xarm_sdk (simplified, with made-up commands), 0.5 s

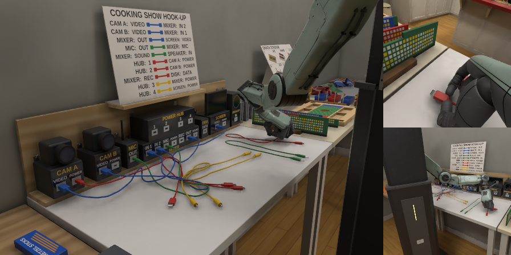R -186 -589 8, -25 -26 -93, -68 73 -3, 3, tips 22 41 128, 25 71 130, 8 54 76, -14 52 67. Base. Camera 624 500 426, -33 -90 -27, -94 35 -1
arm.set_servo_cartesian([-185.9, -589.2, 7.9, -178.4, -21.0, -137.7])
arm.set_gripper_position(21)
arm.move_thumb(22.4, 40.6, 128.2)
arm.move_index(24.8, 71.0, 130.5)
arm.move_middle(7.8, 54.1, 75.6)
arm.move_ring(-13.8, 52.1, 67.1)
base.move(0.0, 0.0, 0.0)

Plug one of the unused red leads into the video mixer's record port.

arm.set_servo_cartesian([-186.1, -589.3, -0.5, -177.9, -20.8, -137.8])
arm.set_gripper_position(0)
arm.move_thumb(23.9, 49.7, 123.7)
arm.move_index(26.0, 62.1, 125.9)
arm.move_middle(7.8, 53.3, 76.0)
arm.move_ring(-13.8, 52.2, 67.0)
